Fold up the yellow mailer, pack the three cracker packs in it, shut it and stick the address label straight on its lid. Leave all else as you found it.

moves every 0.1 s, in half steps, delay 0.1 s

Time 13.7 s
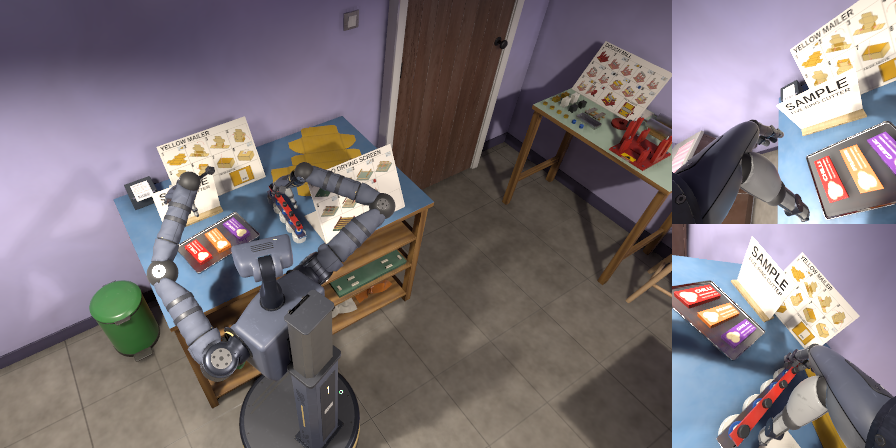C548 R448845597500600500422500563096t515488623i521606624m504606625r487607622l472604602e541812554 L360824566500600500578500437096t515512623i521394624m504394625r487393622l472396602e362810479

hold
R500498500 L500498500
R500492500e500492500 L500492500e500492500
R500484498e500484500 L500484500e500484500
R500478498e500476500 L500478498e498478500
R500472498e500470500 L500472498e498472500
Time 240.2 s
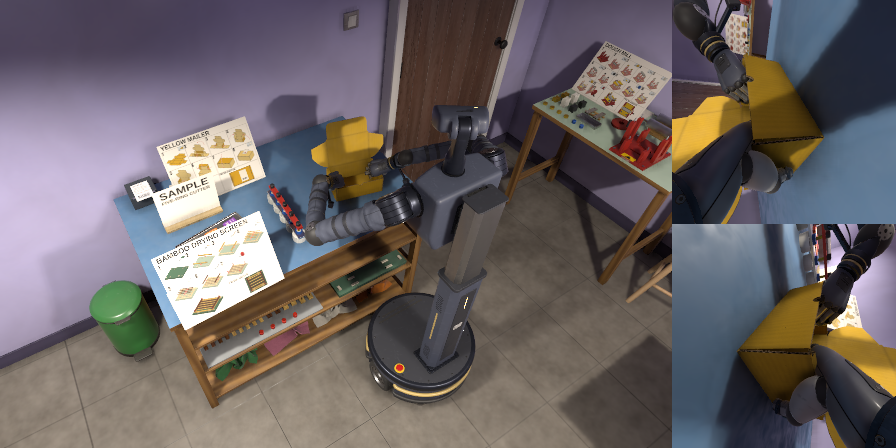C548 R544889685480578559405501467020t511524624i520559626m504559624r487557622l473557609e653832669 L495890663473577558409500458004t512462624i519445624m503442624r488442621l472442609e481844550

R498494498486500491500t503501500i500511499m500508501r500511499l500509500
R498502498481500486500t503503501i501503500l500508500e477464517
R498504498481500486500t502503500i501499500
R498504500478502484500t501502500r500501500
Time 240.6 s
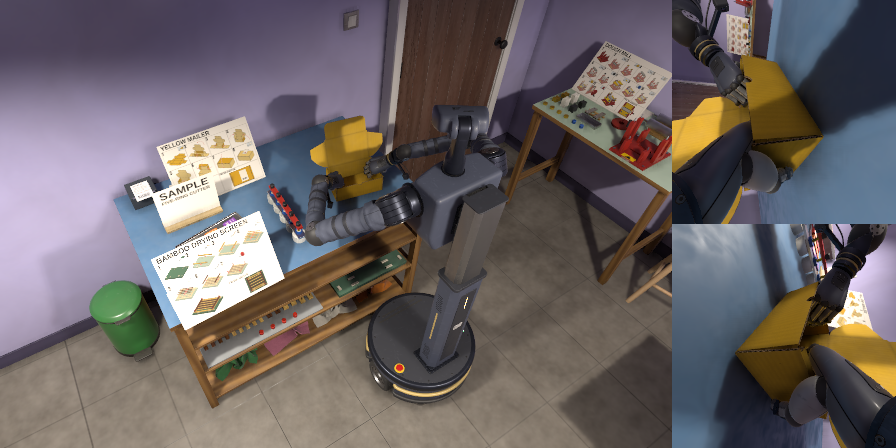C548 R544888684487585551406505467028t514524625i521569625m504566625r488567621l473567609e650827672 L495890663474577558409500459004t512462624i519444624m503442624r488442621l472442609e482844550

R498506498478502484500
R498504498478502484500i500499500
R500504498481502486500
R498502500488500490500
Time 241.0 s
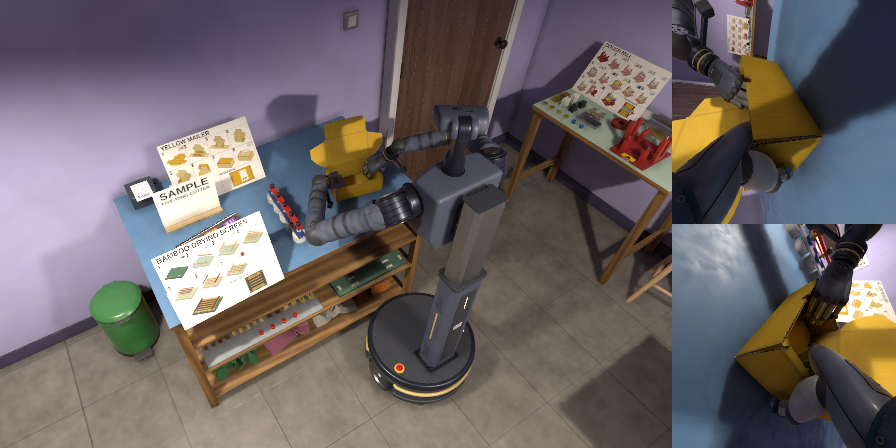C548 R545889682499594535406512467026t515526624i521567625m503567625r488568621l472570609e643821674 L495890663474577558409501459004t512462624i519444624m503442624r488442621l472442609e482844550

R498502502495500497500m501501500
hold
R500502500m500501500
Rt500504500i500496500m500496500r500496500l500496500
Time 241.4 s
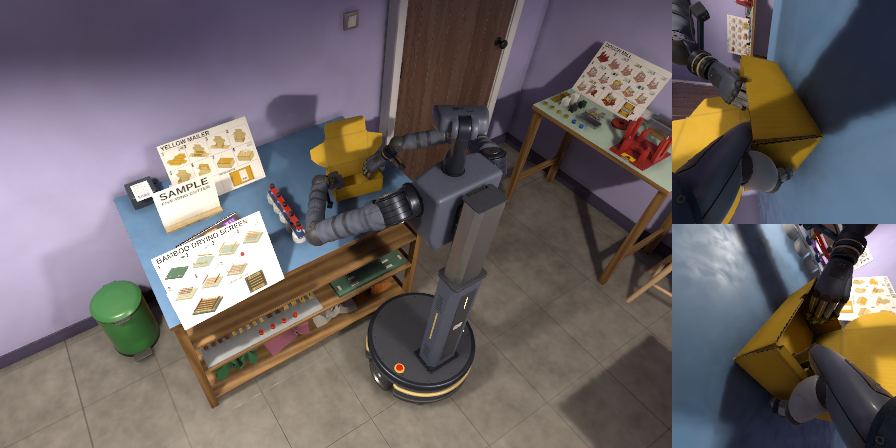C548 R545889683501594533406512467026t515526624i521567625m504567625r488568621l472570609e643820674 L495890663474577558409501459004t512462624i519444624m503442624r488442621l472442609e482844550

Rt500505500i500495500l500495500
Rt500505500i500495500m500495500r500495500l500495500
Rt500504500i500495500m500495500r500495500l500494500
Rt500499500i500499500m500495500r500495500l500494500
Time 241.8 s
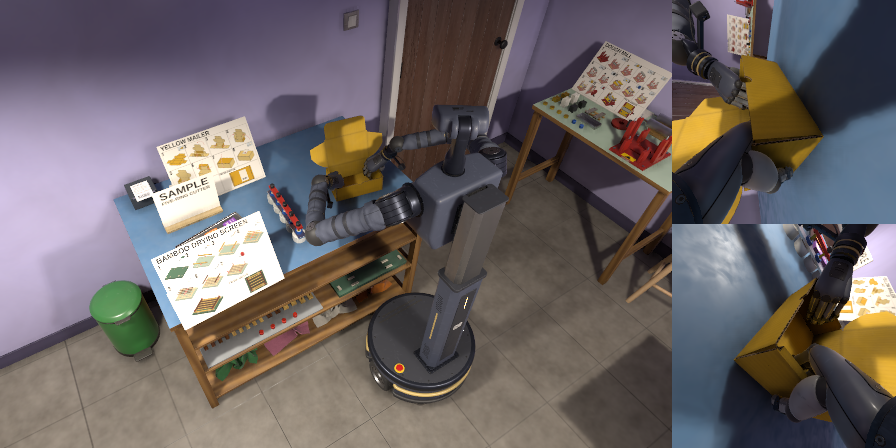C548 R545890682500594533406512467017t515530625i521563626m504562625r488563621l472564609e643821674 L495890663474577558409501459004t512462624i519444624m503442624r488442621l472442609e482844550

Rt500499500m500495500r500495500l500494500
Rt501508498i499495498m500499499r500495500
Rt502522493i499487496m500496498
Rt504533486i499482493m500493496r500496499
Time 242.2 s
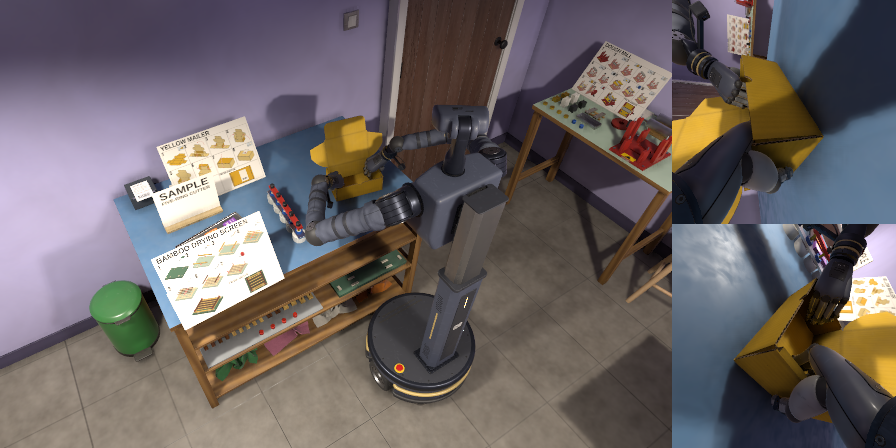C548 R545890682500594533406512467014t515531624i521561625m504560625r488558622l472558609e643821674 L495890663474577558409501459004t512462624i519444624m503442624r488442621l472442609e482844550

Rt504535484i499482493m500492496r501495498
Ri499486494m500493497l500499500
Rt504529486
Rr500497499
Ri500486495
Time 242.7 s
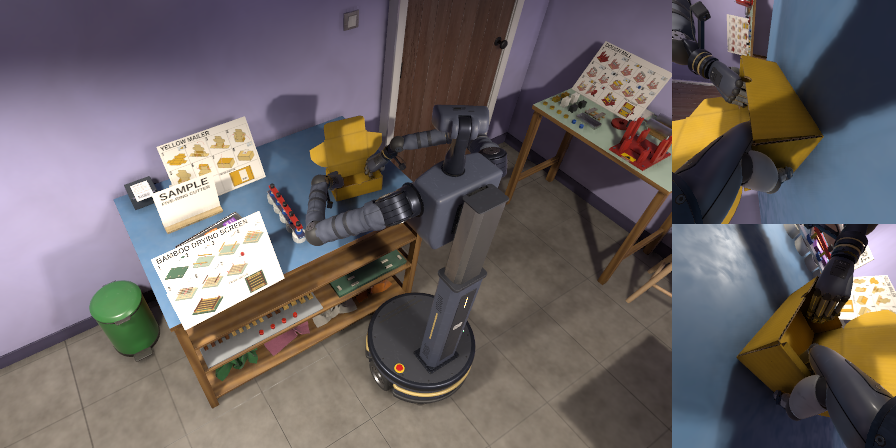C548 R545890683501594533406513467004t515537623i520556624m504556624r488555621l472557609e643821674 L494890663474577558409501458004t512462624i519444624m503442624r488442621l472443609e482844550

Rm501495498 Lt505465482r500504498l501503499
hold
hold
L500508502
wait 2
R495500497512500510500t503524490i500489496m500496498
R497502496522498518500t502520492i500492496m500498498
R499502496527496521500t502517494i500493498m500498499r500498499e531518494
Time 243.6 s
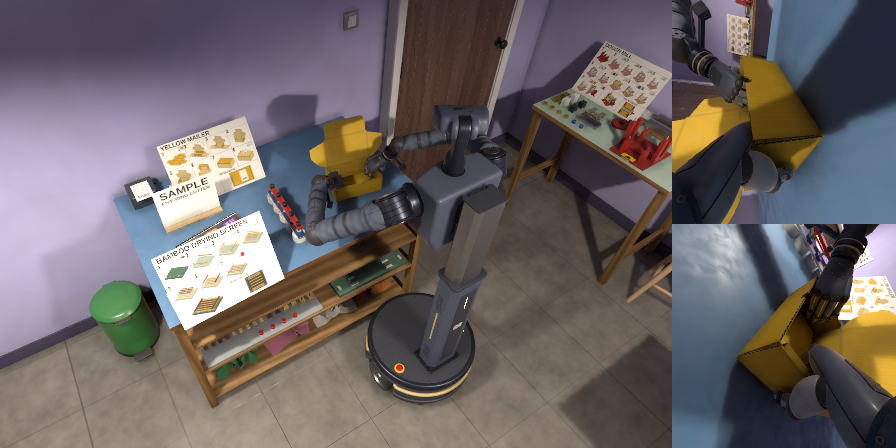C548 R545890683497592539406510468004t515537623i520555624m504556624r488555621l472557609e646822673 L494890663474577558409501458004t512462624i519444624m503442624r487442621l472443609e482844550

R498502498529498523500t502515495i500495498
R498502498529498523500t502513495m500499499
R498502498527498521500t501513495i500496498m500499499
R498508500517498515500t499512496i500497499r500499499
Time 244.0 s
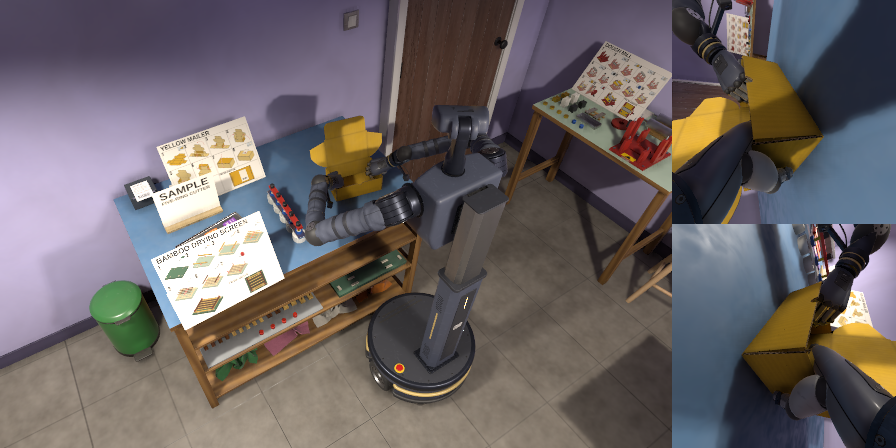C548 R545890683484583554406503467005t517536624i521555624m504556623r487556621l472557609e651827671 L494890663474577558409500458004t511462624i519445624m503442624r487442621l472443609e481844550

R496516501t496512496i500498499r500499500
R496524501505498503500i500499500m500501501
R498532500t495513496
R498540500t498514496i500497499
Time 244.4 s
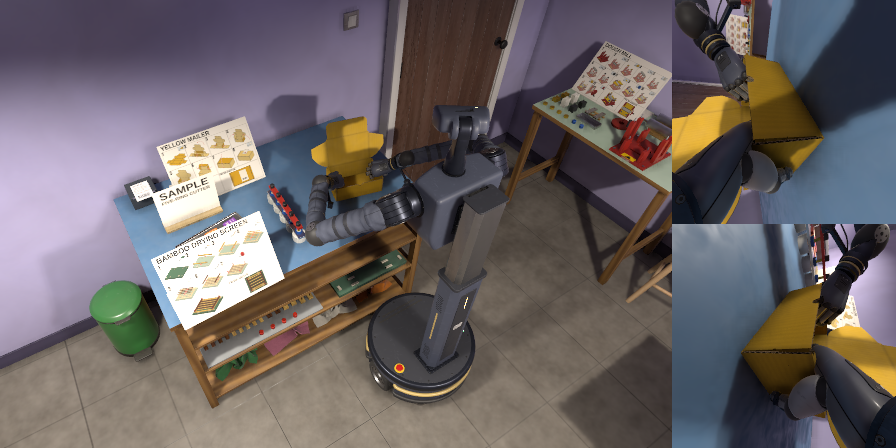C548 R545890683480579558405500468007t518534624i521555624m504556623r487555621l472557609e653831669 L495890663473577558409500458004t511462624i519445624m503442624r487442621l472442609e482844550

R498544500 Li501515494m500502499r500503499
R500544502t500514495
hold
R503542504 Lt506465482i499513494r501504499
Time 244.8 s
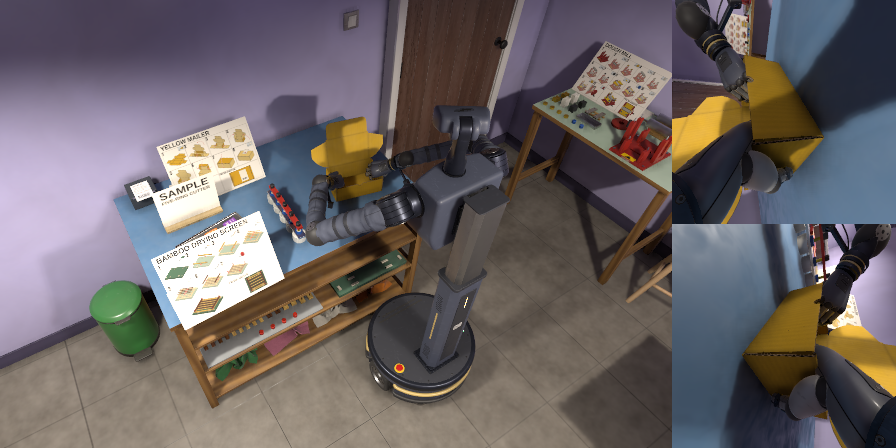C548 R545891683480580557405500468007t516532624i521553623m504557624r488554621l472557609e652831669 L495890663473577558409499458004t512462624i521445625m503442624r487442621l472442609e482844550

hold
hold
Ri499499500 L497504505500500498500
hold
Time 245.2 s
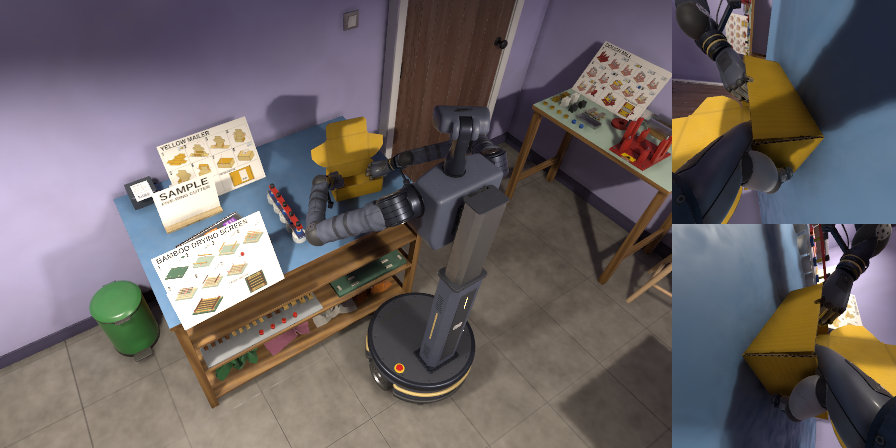C548 R545891683481580557405500468007t515532624i521553623m504557624r488554621l472557609e652831670 L495890663472578557410499457004t512462624i521444625m503442624r488442622l472442609e481843550

hold
hold
L497504505500500498500
hold
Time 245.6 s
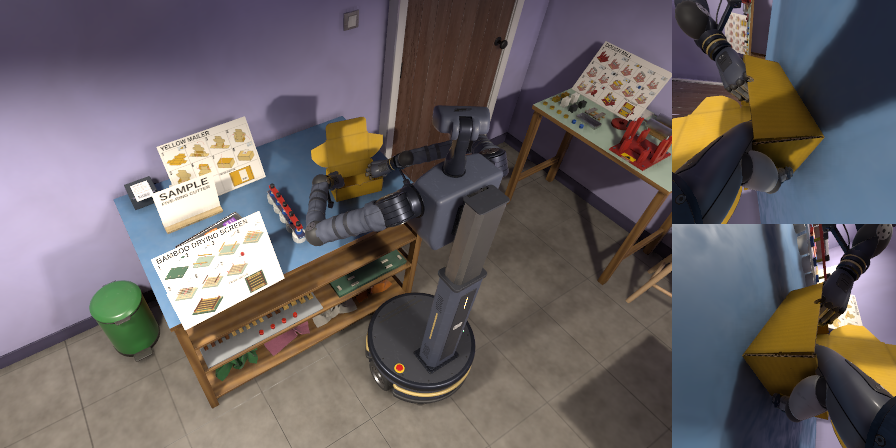C548 R545891683481580557405500468007t515532624i520553624m504557624r488554621l472557609e652831670 L494890663472578556410499457004t512462624i521444625m503442624r488442622l473442609e481843550

hold
hold
R503532504 L497504507500500500500t504475489i500510496r500503499l500502499
R503522504 Lt501492498i500503499m500501500r500501500l500501500
R501512504t501514496 Lt500501500i500499500m500499500r500499500l500499500
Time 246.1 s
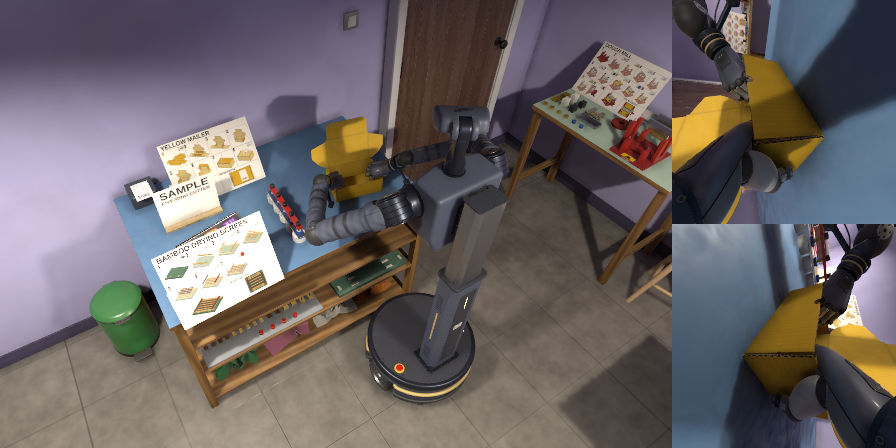C548 R545891683481580557405500468007t515533624i520553624m504557624r488554621l472557609e652831670 L494890663472578556410498457005t512463624i521444625m503442624r487441622l473442609e481843550

R501504504 L496500503502500498500t500502500i499498500m500497500r500497500l500497500
R500504502 L496478503505502497500t500503500i500496500m500496500r500496500
Ri500498499r500499500 L498450502t500504500i500495500m500495500r500495500l499495500
Rt499513496i500495498m500499500l500498500 L496420501t501514499i500486500m500488500r500488500l499488500
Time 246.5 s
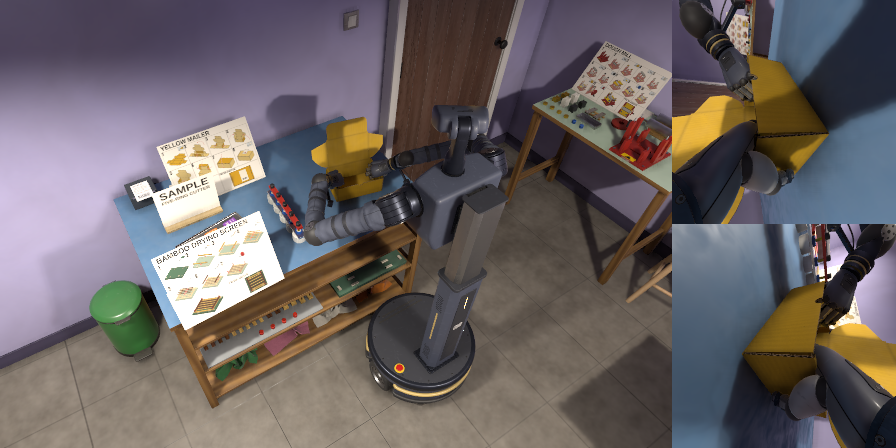C548 R545891683480579558405500467006t517535624i520555624m504557624r487555621l472557609e653831669 L494887663473577558409500458012t512466624i521441625m503439625r487438622l473439609e481843549

Rm500498500 L491402498t503519499i500486501m500487501r500488500l500488501
Rr501497499 L489404498499498496500t502513500m501491501l500489500
L492414500496492493500t501505500l500493500
L500434502493484485500t501499501
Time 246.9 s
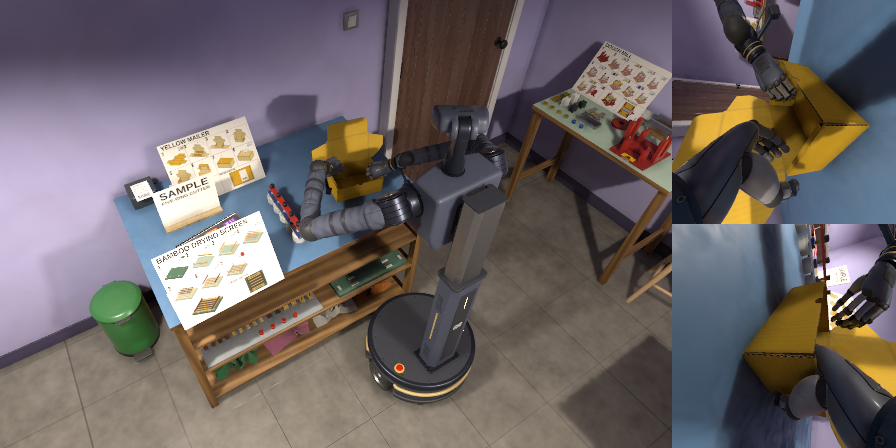C548 R545891683479578559406500467005t516535624i520555624m504556624r488555622l472555609e653831669 L493867663474577558410502457041t514483624i521427626m504426625r487426622l472426610e477836549

L505450503490476480500
L507458505487472478500
L507460505487472476500t500499500
L507460505489472476500
